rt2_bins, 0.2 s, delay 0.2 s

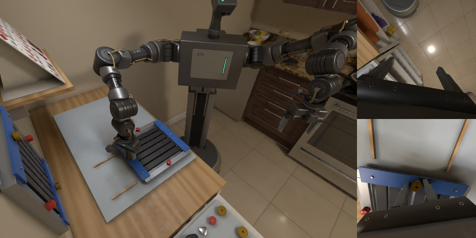R 573 -367 908, 0 0 -100, -36 -93 0, 34. L 517 345 1119, 0 0 -100, 0 100 0, 110. Base. Camera 1080 -122 1621, -75 -3 -66, -8 100 4

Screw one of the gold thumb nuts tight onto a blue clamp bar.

0 128 128 128 129 128 213 175 128 128 128 128 128 128 0 128 128 128
